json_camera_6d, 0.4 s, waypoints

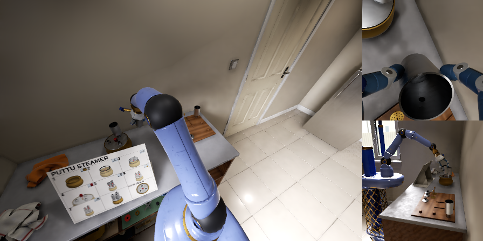R -283 -11 806, -31 34 89, 52 -73 45, 50, tips 0 -34 146, 28 16 146, -29 16 146. Base. Camera 785, 0 -73 -68
{"arm": {"position": [-0.283, -0.011, 0.806], "rotation": [-0.797, -0.601, -0.048, 0.519, -0.725, 0.452], "gripper": 0.050, "thumb": [0.000, -0.034, 0.146], "index": [0.028, 0.016, 0.146], "middle": [-0.029, 0.016, 0.146]}, "base": [0.000, 0.000, 0.000]}

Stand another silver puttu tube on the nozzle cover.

{"arm": {"position": [-0.283, -0.011, 0.805], "rotation": [-0.797, -0.602, -0.049, 0.519, -0.725, 0.453], "gripper": 0.036, "thumb": [0.000, -0.014, 0.139], "index": [0.005, 0.003, 0.136], "middle": [-0.005, -0.001, 0.134]}, "base": [-0.001, 0.020, 0.004]}
